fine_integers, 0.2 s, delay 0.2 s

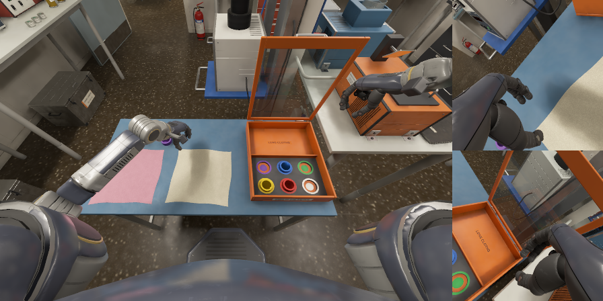R 477 -382 302, 0 0 -100, 89 46 0, 22, tips 15 28 124, 23 65 125, 6 65 125, -10 40 66, -22 39 59. L 514 185 76, 0 0 -100, -94 34 0, 53, tips 15 -13 124, 24 -81 126, 7 -81 125, -10 -40 66, -21 -39 59. Base. Head 0 58. Camera 102 -1 664, 53 0 -85, 0 -100 0
47659,-38231,30153,16249,26844,-13,2228,1545,2790,12440,2322,6534,12508,629,6502,12496,-1014,4039,6572,-2178,3924,5932,51405,18459,7613,17952,-25714,-11,5305,1528,-1295,12426,2357,-8098,12554,665,-8103,12507,-987,-4018,6610,-2134,-3923,5943,0,0,0,7,10111

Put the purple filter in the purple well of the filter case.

47655,-38215,30154,16250,26848,-10,2215,1545,2747,12460,2325,6538,12507,627,6518,12503,-1015,4038,6578,-2155,3926,5941,55732,26863,6553,19328,-24798,-69,5304,1540,-1270,12426,2357,-8078,12553,669,-8122,12511,-998,-4011,6601,-2066,-3886,5992,-17,20,1,5,10110
